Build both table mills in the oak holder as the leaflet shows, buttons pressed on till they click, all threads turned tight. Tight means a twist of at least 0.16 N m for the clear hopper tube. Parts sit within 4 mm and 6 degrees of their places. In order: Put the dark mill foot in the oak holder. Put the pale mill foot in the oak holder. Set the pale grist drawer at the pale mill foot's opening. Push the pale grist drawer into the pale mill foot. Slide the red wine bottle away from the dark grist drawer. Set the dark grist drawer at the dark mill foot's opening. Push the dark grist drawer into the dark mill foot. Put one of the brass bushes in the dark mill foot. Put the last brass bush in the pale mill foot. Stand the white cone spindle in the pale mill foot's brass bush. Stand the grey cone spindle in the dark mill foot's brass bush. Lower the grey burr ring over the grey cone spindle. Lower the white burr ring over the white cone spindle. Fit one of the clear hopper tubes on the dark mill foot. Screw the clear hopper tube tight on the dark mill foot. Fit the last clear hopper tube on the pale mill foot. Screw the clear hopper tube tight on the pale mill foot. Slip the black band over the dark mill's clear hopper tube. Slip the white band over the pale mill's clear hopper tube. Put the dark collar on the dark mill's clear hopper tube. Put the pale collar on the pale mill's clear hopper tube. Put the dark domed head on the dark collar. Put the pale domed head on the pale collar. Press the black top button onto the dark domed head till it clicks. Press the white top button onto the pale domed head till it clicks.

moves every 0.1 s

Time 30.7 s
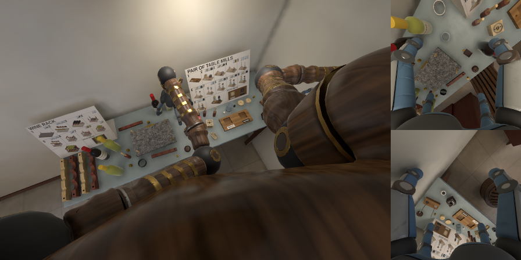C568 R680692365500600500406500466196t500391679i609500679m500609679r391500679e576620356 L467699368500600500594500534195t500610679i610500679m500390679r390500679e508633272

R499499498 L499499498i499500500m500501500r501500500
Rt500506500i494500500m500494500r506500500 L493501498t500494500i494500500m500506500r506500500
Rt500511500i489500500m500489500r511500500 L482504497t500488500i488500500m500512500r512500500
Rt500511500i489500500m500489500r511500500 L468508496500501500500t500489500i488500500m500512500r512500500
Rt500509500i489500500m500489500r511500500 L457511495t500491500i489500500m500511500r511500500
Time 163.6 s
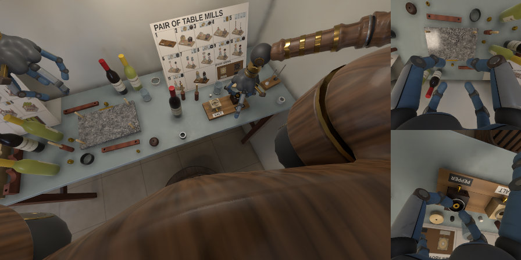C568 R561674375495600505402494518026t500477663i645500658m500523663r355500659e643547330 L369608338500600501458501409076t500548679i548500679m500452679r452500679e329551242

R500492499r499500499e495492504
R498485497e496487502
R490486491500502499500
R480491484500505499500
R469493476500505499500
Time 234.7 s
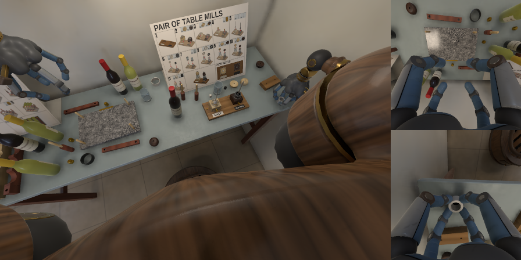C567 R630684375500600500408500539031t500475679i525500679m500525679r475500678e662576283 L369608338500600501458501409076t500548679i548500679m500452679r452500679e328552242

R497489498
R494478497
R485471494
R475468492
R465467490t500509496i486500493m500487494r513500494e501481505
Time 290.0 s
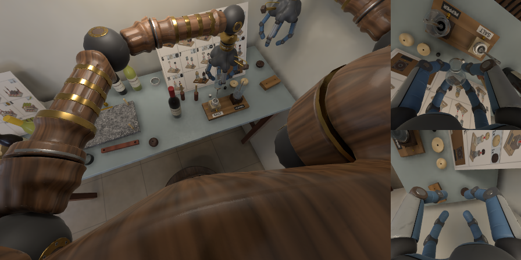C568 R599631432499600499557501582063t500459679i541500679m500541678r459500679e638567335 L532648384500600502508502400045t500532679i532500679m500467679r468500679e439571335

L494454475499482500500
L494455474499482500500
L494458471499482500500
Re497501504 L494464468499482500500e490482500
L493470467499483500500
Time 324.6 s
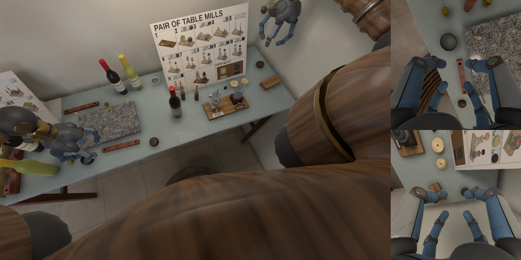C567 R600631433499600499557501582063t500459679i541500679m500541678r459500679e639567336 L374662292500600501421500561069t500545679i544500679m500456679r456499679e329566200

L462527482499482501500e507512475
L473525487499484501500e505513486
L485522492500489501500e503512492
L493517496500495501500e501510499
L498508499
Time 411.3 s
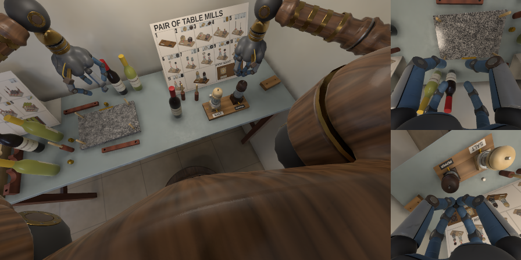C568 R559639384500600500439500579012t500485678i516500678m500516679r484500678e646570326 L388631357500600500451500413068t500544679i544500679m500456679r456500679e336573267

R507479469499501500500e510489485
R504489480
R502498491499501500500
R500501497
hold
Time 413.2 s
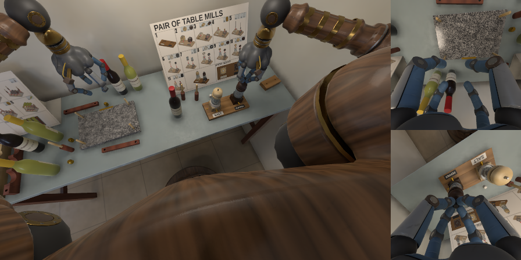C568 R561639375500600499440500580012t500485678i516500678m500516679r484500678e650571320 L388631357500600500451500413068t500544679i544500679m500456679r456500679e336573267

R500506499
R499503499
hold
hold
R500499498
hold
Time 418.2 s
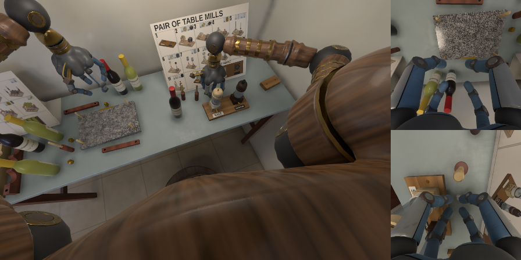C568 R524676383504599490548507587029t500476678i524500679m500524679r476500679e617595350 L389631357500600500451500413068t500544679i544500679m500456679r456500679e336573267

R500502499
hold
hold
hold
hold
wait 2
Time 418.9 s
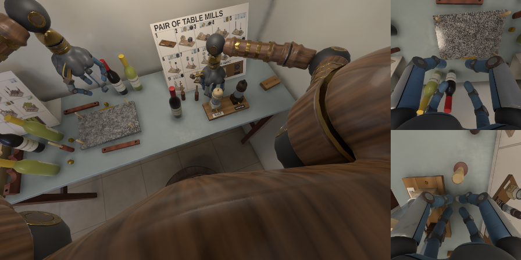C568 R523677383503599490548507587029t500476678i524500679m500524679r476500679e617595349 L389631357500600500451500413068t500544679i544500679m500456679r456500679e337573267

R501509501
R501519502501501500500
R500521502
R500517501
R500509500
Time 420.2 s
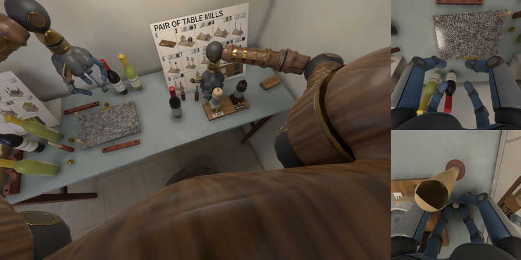C568 R524686384503600491549506587026t500478678i522500679m500523679r477499679e616600348 L389631357500600500451500413068t500544679i544500679m500456679r456500679e337573267

Ri495500500m500495500r504500500
Rt500504500i495500500m500495500r505500500
Ri495500500m500495500r505500500
Rt500504500i495500500m500495500r505501500
Rt500504501i497500500m500495500r501501500
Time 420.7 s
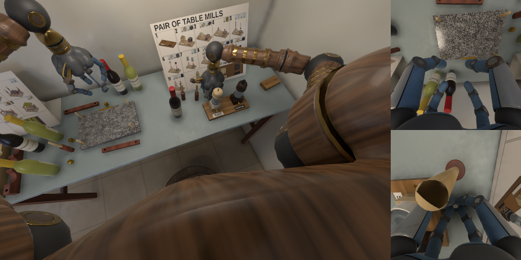C568 R524685384503600491549506587016t500482679i517500680m500517680r482500680e616600348 L389631357500600500451500413068t500544679i544500679m500456679r456500679e337573267

Rt500503498i494500496m500494496r506500496
Rt500507495i487500492m500487492r513500492
Rt500511492i482500489m500482488r519500489
Ri483501490m500484490r517500490
hold
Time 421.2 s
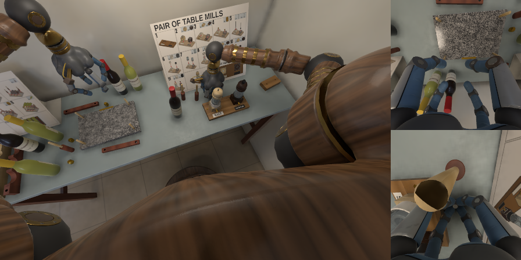C568 R524686384503600491549506587013t500483678i515499678m500515678r483499678e616600348 L389631357500600500451500413068t500544679i544500679m500456679r456500679e337573267

hold
R500489497e499493504
R500477496e501487505
R500463495e503481506
R499453493
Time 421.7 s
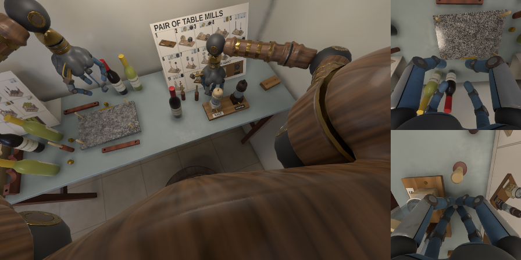C568 R523673383503600492549506587013t500483678i515500678m500515678r483499678e617595349 L389631357500600500451500413068t500544679i544500679m500456679r456500679e336573267

R500447494499500500500
R500446495e500474508
R500450493e501474507
R501455488e503478504
R505460478e507482499
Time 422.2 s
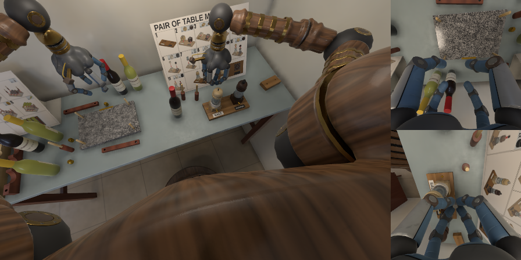C568 R524647378503600492549506587013t500483678i515500678m500515678r483499678e621581351 L389631357500600500451500413068t500544679i544500679m500456679r456500679e337573267

R508463469e511483495
R510467465e511482494
R509473467e511469495
R506484478e508471497
R503495490
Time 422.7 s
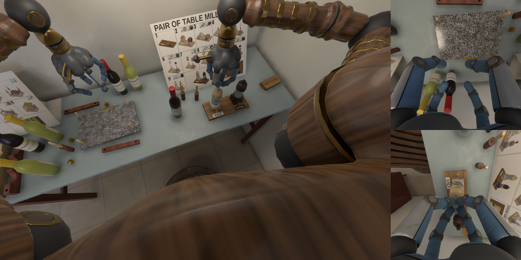C567 R528633364503600492549506587013t500483678i515500678m500515678r483499678e627568348 L388631357500600500451500413068t500544679i544500679m500456679r456500679e336573268

R500501496
hold
hold
Ri484500490m499485491
hold
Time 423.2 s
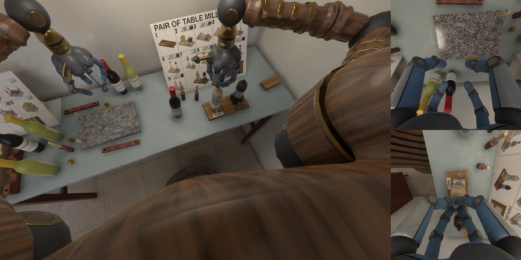C568 R528634363503600491549507587013t500483678i515500678m500515678r483499678e628568348 L389631357500600500451500413068t500544679i544500679m500456679r456500679e336573267

R500499499
hold
hold
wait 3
R500506499
R500512499
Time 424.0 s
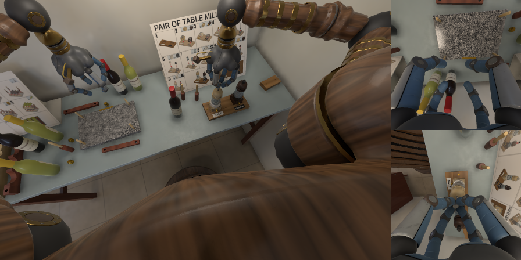C568 R528635363503600491549507587013t500483678i515500678m500515678r483499678e628569348 L389631357500600500451500413068t500544679i544500679m500456679r456500679e336573267

R500513499
R501511499
R500508499
R500506498
hold
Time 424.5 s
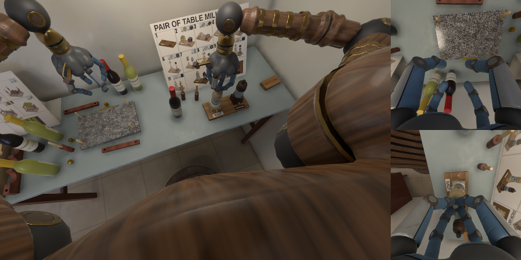C568 R528641363503599490549507587013t500483678i515500678m500515678r483499678e627573347 L389631357500600500451500413068t500544679i544500679m500456679r456500679e336573267

Ri485499491
hold
R500500499
hold
hold
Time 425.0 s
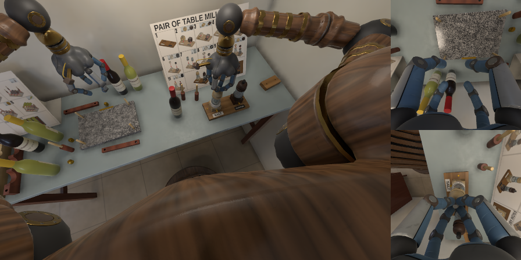C568 R528641363503600491549507587013t500483678i515499678m500515678r483499678e628573347 L388631357500600500451500413068t500544679i544500679m500456679r456500679e336573267

hold
R500501499t500516490i477500485m499477485r524499484
R500502499t500519487i472500481m499472481r529499480
R500503499t500520487
R500504499i472500481m499472481
R500505499r529500480
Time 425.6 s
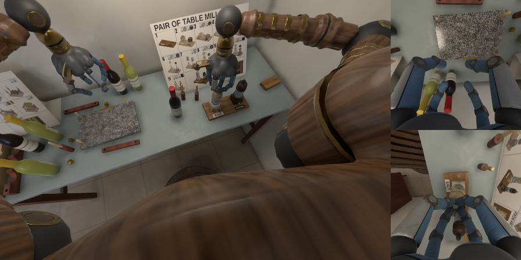C568 R528643363503600491549507587012t500484677i515499678m500515678r484499678e627574347 L389631357500600500451500413068t500544679i544500679m500456679r456500679e336573267

R501506499
hold
R500505499
R500505499
hold
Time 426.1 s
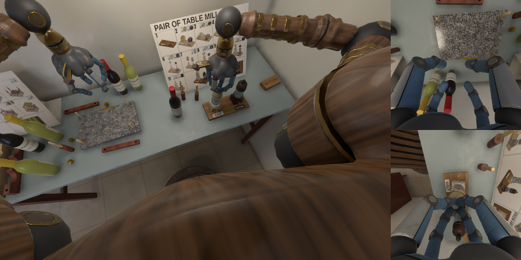C567 R528643364503600491549506587011t500484677i515499677m500515677r484499678e627574347 L388631358500600500451500413068t500544679i544500679m500456679r456500679e337573268

hold
R501502499t500510495i486500492m499485492r516500492
R501500499t500501500i499500500m500499500r501500500
Rt500499500i501500500m500501500r499500500
R500500498t500499499i501500499m500501499r499500499
R500500498t500498499i502500499m500502499r499500499
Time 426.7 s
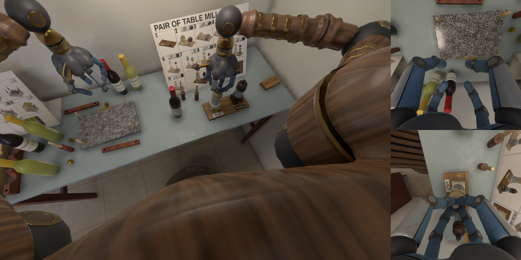C568 R528643363503600491549507587016t500482678i517499678m500517678r481499678e627574347 L388631357500600500451500413068t500544679i544500679m500456679r456500679e336573267

R500499499t500498499i502500499m500502499r498500499
R501492499t500490500i511500500m500511500r491500500
R501485499500499500500t500485501i516500501m500516501r485501501e498489503
R500478498500495500500t500481501i520501501m500520501r481501501e498485504
R500474498500492501500t500488501i514501501m500514501e498485503
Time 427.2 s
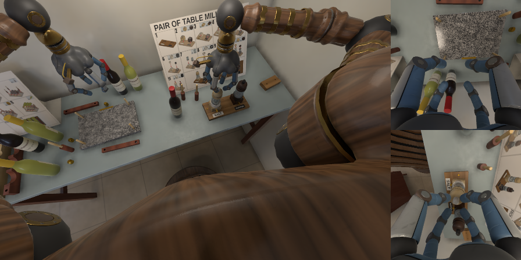C568 R528637363503600491546507588046t500467678i531500678m500532678r468500678e628570347 L388631357500600500451500413068t500544679i544500679m500456679r456500679e336573267

R500472499499488501500t500494501i508500501m500508501
R500472499499485501500
R499473499499484501500
R500474499499483501500e497485504
R500474499499483502500i501500500e499475501
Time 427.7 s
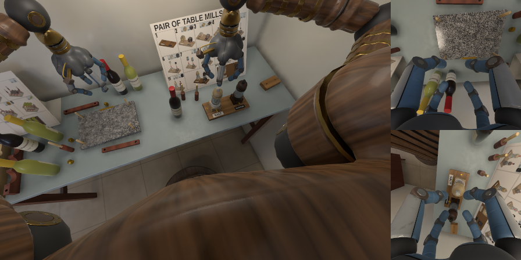C568 R528622363504599491520508598059t500461679i539500679m500539679r460500679e627562348 L388631357500600500451500413068t500544679i544500679m500456679r456500679e336573267

R500473499499484502500e498467500
R500474499499485501500e498475501
R500476499500485501500e497488502
R500481499500488501500e497493502
R500486499499491501500
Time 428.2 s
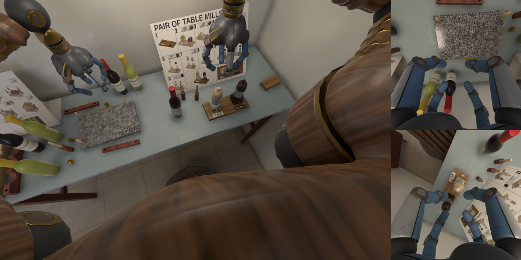C568 R528609363503600491491509599059t500460679i540500679m500539679r460500679e627550348 L388631357500600500451500413068t500544679i544500679m500456679r456500679e337573267

R501489499499494500500e496492502
R501491498500495500500e498488500
R500494498e498490500
hold
hold
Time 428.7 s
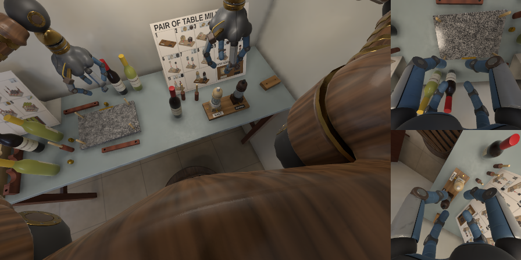C568 R528605363504600491484510598059t500460679i540500679m500539679r460500679e627546347 L389631357500600500451500413068t500544679i544500679m500456679r456500679e336573268

hold
hold
hold
R501500499
hold
hold
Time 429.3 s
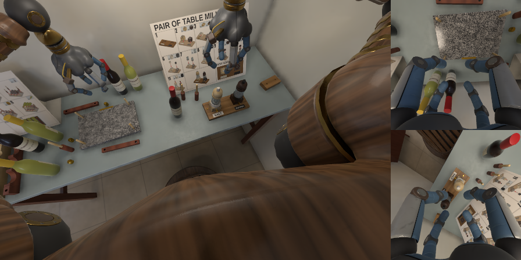C568 R528605363504600491484510598059t500460679i540500679m500539679r460500679e627546347 L388631357500600500451500413068t500544679i544500679m500456679r456500679e336573267

hold
hold
hold
hold
hold
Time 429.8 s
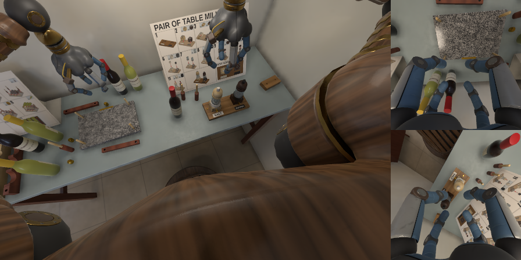C568 R528605363504600491484510598059t500460679i540500679m500539679r460500679e627546347 L389631357500600500451500413068t500544679i544500679m500456679r456500679e336573267

hold
hold
hold
hold
hold
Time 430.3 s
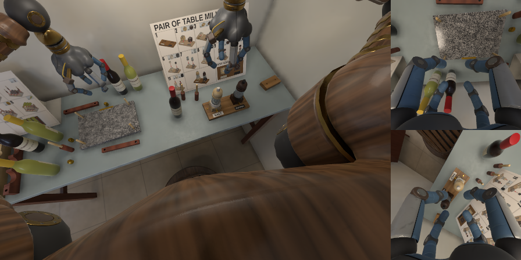C568 R528605363504600491484510598059t500460679i540500679m500539679r460500679e627546347 L388631357500600500451500413068t500544679i544500679m500456679r456500679e336573267

done
